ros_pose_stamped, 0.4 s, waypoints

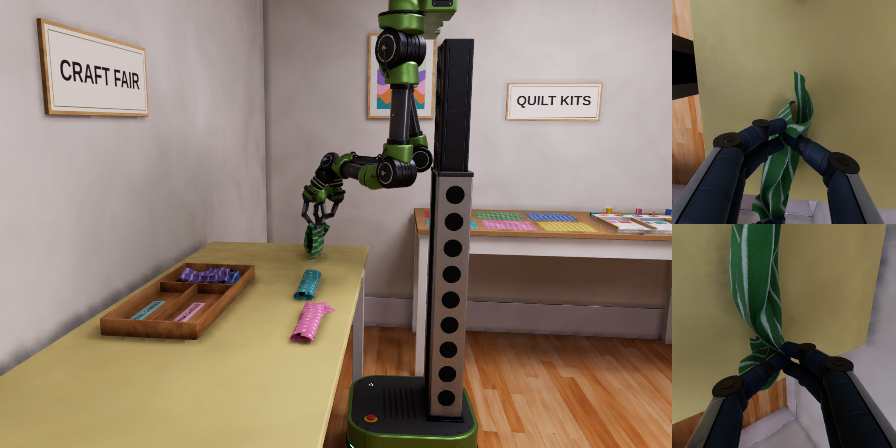R 373 -204 943, 50 0 -87, 87 0 50, 0, tips 0 -5 145, 12 6 147, -12 4 147. L 375 -46 944, -1 0 -100, 100 0 -1, 0, tips 0 7 145, 12 -6 146, -12 -5 146. Base. Camera 159 2000 1326, 7 -98 -18, -100 -7 1
right_pose: {position: {x: 0.3727, y: -0.2040, z: 0.9430}, orientation: {x: 0.681, y: 0.685, z: 0.184, w: 0.181}}
right_gripper: {position: 0.0000}
right_thumb: {thumb_x: 0.0000, thumb_y: -0.0049, thumb_z: 0.1454}
right_index: {index_x: 0.0115, index_y: 0.0064, index_z: 0.1472}
right_middle: {middle_x: -0.0115, middle_y: 0.0045, middle_z: 0.1472}
left_pose: {position: {x: 0.3750, y: -0.0463, z: 0.9441}, orientation: {x: -0.707, y: -0.707, z: 0.002, w: 0.002}}
left_gripper: {position: 0.0000}
left_thumb: {thumb_x: 0.0000, thumb_y: 0.0072, thumb_z: 0.1450}
left_index: {index_x: 0.0115, index_y: -0.0055, index_z: 0.1459}
left_middle: {middle_x: -0.0115, middle_y: -0.0052, middle_z: 0.1464}
base: {forward: 0.0000, left: 0.0000, turn_left: 0.000}

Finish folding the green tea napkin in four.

right_pose: {position: {x: 0.4810, y: -0.2042, z: 0.8535}, orientation: {x: 0.704, y: 0.705, z: 0.062, w: 0.060}}
right_gripper: {position: 0.0003}
right_thumb: {thumb_x: 0.0000, thumb_y: 0.0121, thumb_z: 0.1364}
right_index: {index_x: 0.0115, index_y: -0.0082, index_z: 0.1401}
right_middle: {middle_x: -0.0115, middle_y: -0.0091, middle_z: 0.1406}
left_pose: {position: {x: 0.4815, y: -0.0450, z: 0.8539}, orientation: {x: -0.702, y: -0.704, z: 0.076, w: 0.076}}
left_thumb: {thumb_x: 0.0000, thumb_y: -0.0083, thumb_z: 0.1375}
left_index: {index_x: 0.0115, index_y: 0.0058, index_z: 0.1407}
left_middle: {middle_x: -0.0115, middle_y: 0.0077, middle_z: 0.1405}
base: {forward: -0.0001, left: -0.0001, turn_left: 0.000}
